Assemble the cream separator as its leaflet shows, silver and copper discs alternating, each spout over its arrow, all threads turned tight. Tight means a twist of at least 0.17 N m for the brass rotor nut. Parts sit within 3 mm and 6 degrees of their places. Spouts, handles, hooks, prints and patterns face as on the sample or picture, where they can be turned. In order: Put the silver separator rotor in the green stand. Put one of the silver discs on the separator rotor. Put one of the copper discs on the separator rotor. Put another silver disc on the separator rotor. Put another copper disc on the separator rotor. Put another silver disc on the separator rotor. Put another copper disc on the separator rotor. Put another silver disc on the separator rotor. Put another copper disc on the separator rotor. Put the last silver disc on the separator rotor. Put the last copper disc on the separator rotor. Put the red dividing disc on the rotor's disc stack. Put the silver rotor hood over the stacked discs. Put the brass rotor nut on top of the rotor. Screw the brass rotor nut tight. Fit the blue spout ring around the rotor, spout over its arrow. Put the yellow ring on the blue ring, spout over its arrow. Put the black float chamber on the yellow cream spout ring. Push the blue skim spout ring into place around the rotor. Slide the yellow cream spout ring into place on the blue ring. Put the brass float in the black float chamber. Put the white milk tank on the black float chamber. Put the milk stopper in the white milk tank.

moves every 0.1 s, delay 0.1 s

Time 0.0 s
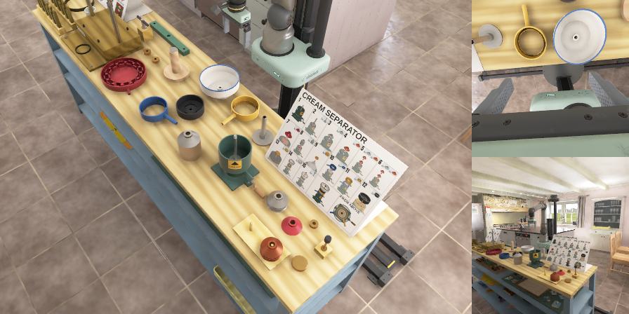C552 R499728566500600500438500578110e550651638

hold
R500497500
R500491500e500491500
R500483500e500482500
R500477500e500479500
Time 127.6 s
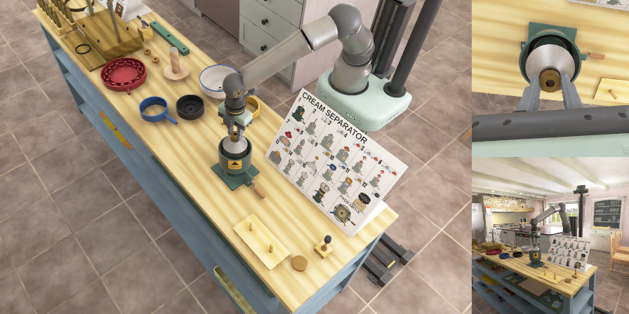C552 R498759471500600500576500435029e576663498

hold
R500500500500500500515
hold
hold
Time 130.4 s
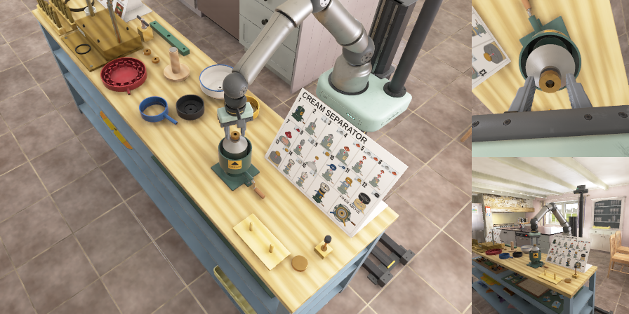C552 R498759470500600500408500461044e557659525

R500500500500447500500
R500500500500447500500
R500500500500447500500
R500500500500447500500
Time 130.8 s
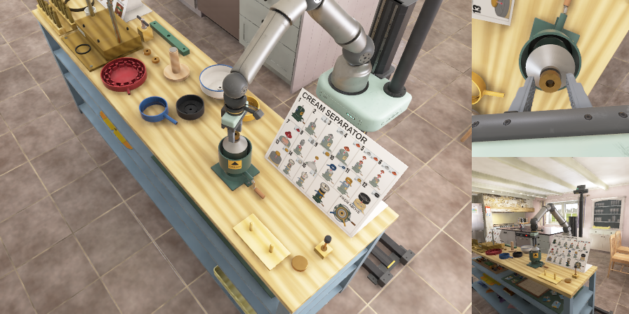C552 R498759470500600500476500403044e552661532

R500501500500447500500
R500500500500460500500
R500500500500482500500
hold
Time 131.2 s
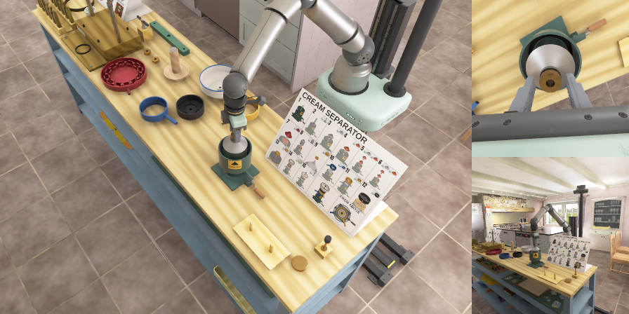C552 R498759470500600500532500405044e549663535

hold
R501500500500500500500
R500500500500500500460
R500500500500500500460
R500500500500500500461
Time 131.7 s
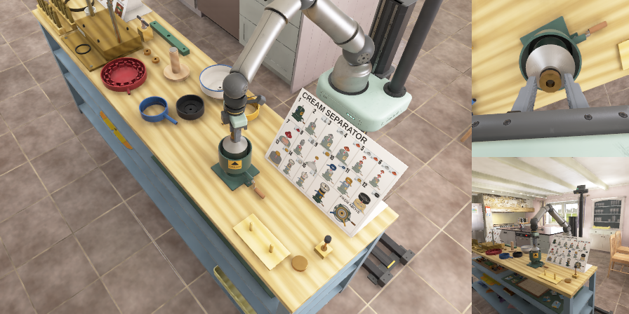C552 R498759470500600500532500405030e549663535

hold
R500500500500512500500
R500500500500534500500
R500500500500549500500
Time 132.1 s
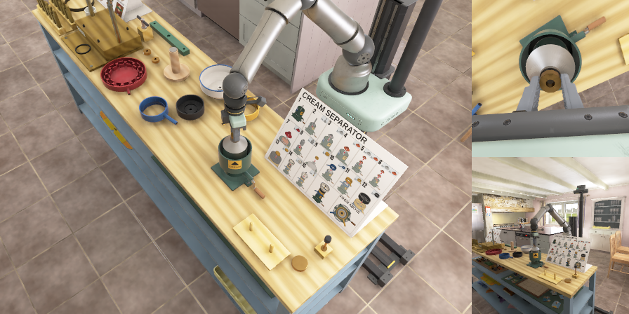C552 R498759470500600500508500400030e550662534

R500500500500553500500
R500500500500553500500
R500500500500553500500
R500500500500552500500
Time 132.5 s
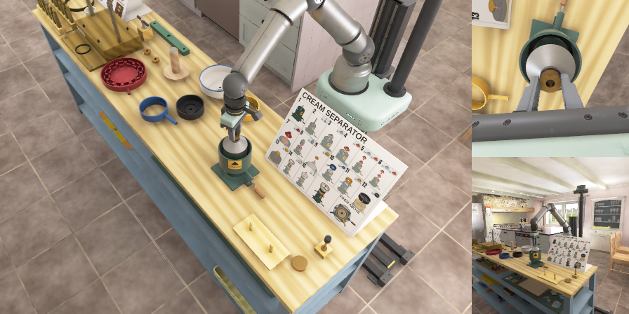C552 R498759471500600500441500420030e553660530

R500500500500552500500
R500500499500553500500
R500500499500553500500
R500500499500553500500
